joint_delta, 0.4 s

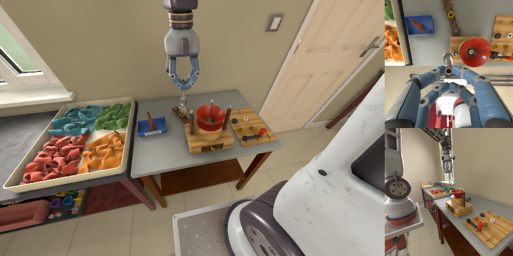R joints -16 3 108 0 69 104, 706 117 366, 0 0 -100, 3 -100 0, 8, tips 19 -12 147, 18 12 147, -18 6 145, -18 -5 145. Torso joints 372. Camera 304 174 583, 67 -14 -73, -21 -98 0

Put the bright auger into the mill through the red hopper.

R603478472497551398492t500517492i500476488m500481489r500519489
